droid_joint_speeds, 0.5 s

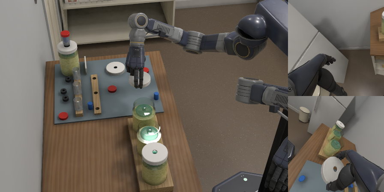R joints 75 67 -48 74 88 -104 -60, 439 -455 1029, 0 0 -100, 60 80 0, 84, tips 15 -2 125, 24 97 125, 6 97 125, -10 41 57, -22 40 52. L joints -59 81 57 137 -77 -97 -50, 356 237 1083, -1 0 -100, -94 -34 0, 96, tips 15 12 123, 21 -106 124, 4 -106 125, -13 -107 122, -28 -104 102. Torso joints 592. Base. Camera 1147 697 2158, -39 -62 -67, -84 54 0

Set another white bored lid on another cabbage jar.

[-0.47, 0.30, -0.15, -0.03, 0.31, 0.04, 0.10, 0.28, 0.000, 0.000, 0.000, 0.000, 0.000, 0.000, 0.000, 0.000, 0.000, -0.001, 0.006, -0.004, -0.001, 0.003, -0.003, 0.00, -0.01, 0.01, 0.00, 0.01, 0.00, 0.00, 0.00, 0.000, 0.000, 0.000, 0.000, 0.000, 0.000, 0.000, 0.000, 0.000, 0.000, 0.000, 0.000, 0.000, 0.000, 0.000, 0.002, 0.000, 0.000, 0.000]
